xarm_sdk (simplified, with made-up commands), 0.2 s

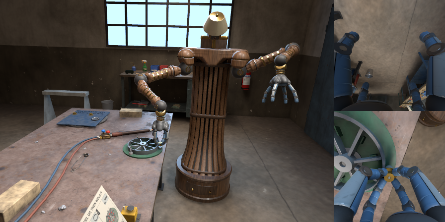R 688 -332 815, 0 0 -100, 42 91 0, 24, tips 0 -20 179, 22 2 179, -1 23 180, -24 -1 179. L 551 480 1162, 32 4 -95, -75 61 -23, 195, tips 0 110 179, 110 0 179, 0 -110 179, -110 0 179. Base. Camera 2228 -9 1571, -94 -17 -31, -19 98 3
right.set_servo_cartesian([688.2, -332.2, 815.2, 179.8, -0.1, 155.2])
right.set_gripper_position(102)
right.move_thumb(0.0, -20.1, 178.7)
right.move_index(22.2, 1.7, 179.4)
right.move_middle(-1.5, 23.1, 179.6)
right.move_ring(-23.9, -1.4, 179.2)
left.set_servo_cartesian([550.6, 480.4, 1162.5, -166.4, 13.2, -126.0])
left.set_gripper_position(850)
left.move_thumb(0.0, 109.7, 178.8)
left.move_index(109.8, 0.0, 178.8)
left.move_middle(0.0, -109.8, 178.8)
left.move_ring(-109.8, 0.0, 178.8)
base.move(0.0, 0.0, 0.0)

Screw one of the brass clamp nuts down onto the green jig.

right.set_servo_cartesian([689.3, -333.2, 814.6, 180.1, -0.1, 132.0])
right.set_gripper_position(38)
right.move_thumb(0.0, -4.6, 169.9)
right.move_index(-1.3, -0.4, 165.8)
right.move_middle(0.4, -0.6, 166.0)
right.move_ring(-0.7, 0.4, 166.4)
left.set_servo_cartesian([550.6, 480.1, 1162.6, -166.3, 13.2, -126.0])
base.move(0.0, -0.1, 0.0)
